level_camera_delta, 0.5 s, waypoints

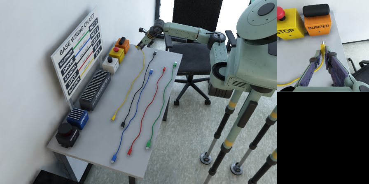R 8 1036 1365, -48 84 25, 46 0 89, 13. Base. Camera 1093, 0 74 67, 100 0 0

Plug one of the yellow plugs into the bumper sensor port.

R494501502502483502488 B500500500
